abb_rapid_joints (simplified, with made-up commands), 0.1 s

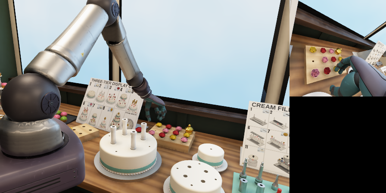R joints -29 52 0 85 -61 30 92, 623 239 954, -1 -5 -100, 98 -21 0, 40, tips 16 19 124, 24 74 125, 6 74 125, -10 41 65, -21 40 59. Torso joints 784. Base. Camera -14 -501 1343, 59 76 -28, 80 -60 4
MoveAbsJ [-29.5,51.7,0.4,84.6,-61.3,29.7,92.1], v10, fine, tool0;
g_MoveTo 39.9;
Set_thumb [15.6,19.1,124.2];
Set_index [23.7,73.7,125.0];
Set_middle [6.0,74.2,125.0];
Set_ring [-9.7,41.1,65.0];
Set_little [-21.4,39.6,59.2];
Set_torso [783.5];
Set_base [0.0,0.0,0.0];

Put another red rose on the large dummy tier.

MoveAbsJ [-22.2,59.0,4.9,70.7,-57.4,32.2,82.1], v600, fine, tool0;
Set_thumb [15.4,19.4,124.2];
Set_middle [6.8,74.6,125.0];
Set_ring [-9.7,40.1,65.6];
Set_little [-21.7,38.9,59.5];
Set_base [-0.1,0.1,0.0];
